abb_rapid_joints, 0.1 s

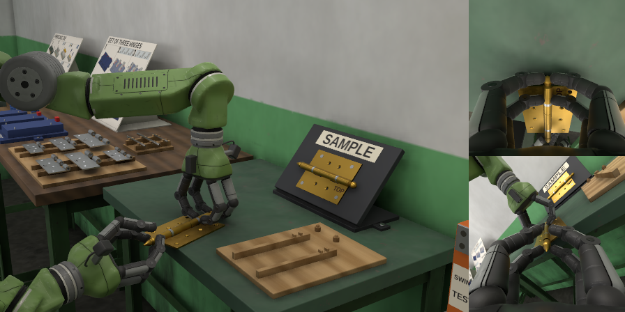R joints -41 -40 0 98 25 53 85, 361 -101 14, 96 25 9, 25 -71 -65, 8, tips 18 -14 145, 18 10 145, -18 12 145, -18 -12 145. L joints -29 4 64 25 142 117 -83, 498 -45 1, -4 -1 -100, 29 -96 0, 5, tips 19 11 130, 18 -10 130, -18 -10 130, -18 13 131. Torso joints 730. Base. Camera 25 -913 415, 50 82 -28, 85 -53 0
T_ROB_R: MoveAbsJ [-41.5,-39.9,-0.1,97.9,25.2,52.6,84.7], vmax, fine, tool0;
T_ROB_R: g_MoveTo 7.9;
T_ROB_R: Set_thumb [18.4,-13.6,145.4];
T_ROB_R: Set_index [18.4,10.3,144.9];
T_ROB_R: Set_middle [-18.4,12.3,145.0];
T_ROB_R: Set_ring [-18.4,-12.2,145.1];
T_ROB_L: MoveAbsJ [-29.4,4.0,64.2,25.3,142.4,116.7,-82.6], vmax, fine, tool0;
T_ROB_L: g_MoveTo 5.0;
T_ROB_L: Set_thumb [18.8,11.0,130.0];
T_ROB_L: Set_index [18.4,-10.1,130.2];
T_ROB_L: Set_middle [-18.4,-10.0,130.4];
T_ROB_L: Set_ring [-18.4,13.0,130.8];
Set_torso [730.4];
Set_base [0.0,0.0,0.0];

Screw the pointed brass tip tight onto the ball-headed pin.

T_ROB_R: MoveAbsJ [-35.7,-40.5,0.3,97.8,15.2,49.0,69.1], vmax, fine, tool0;
T_ROB_R: g_MoveTo 16.6;
T_ROB_R: Set_thumb [18.4,-16.6,147.0];
T_ROB_R: Set_index [18.4,16.2,147.1];
T_ROB_R: Set_middle [-18.4,17.3,147.0];
T_ROB_R: Set_ring [-18.4,-19.2,147.1];
T_ROB_L: MoveAbsJ [-29.4,4.1,64.3,25.3,142.5,116.8,-82.9], vmax, fine, tool0;
T_ROB_L: g_MoveTo 0.0;
T_ROB_L: Set_thumb [18.6,0.4,123.2];
T_ROB_L: Set_index [19.4,9.9,114.2];
T_ROB_L: Set_middle [-17.4,9.0,116.4];
T_ROB_L: Set_ring [-17.4,-10.8,112.9];
Set_base [-0.2,0.0,0.0];
